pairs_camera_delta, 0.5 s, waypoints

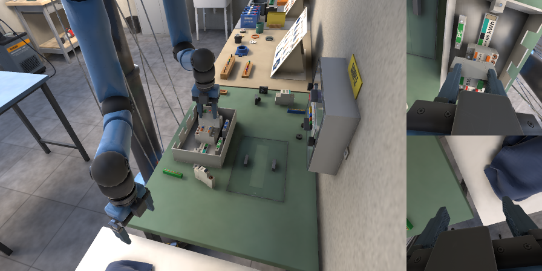R -178 235 669, 8 74 67, -45 63 -64, 94. L 19 -82 952, 9 74 67, -97 -9 23, 44. Base. Camera 738, -8 -74 -67

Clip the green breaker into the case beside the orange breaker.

R: position x=+0 y=+0 z=+0 | L: position x=-28 y=+25 z=-14 rotation rx=-0.1 ry=+0.3 rz=+0.5 grip=-12 | base forward=+0 left=+0 turn_left=+0.0
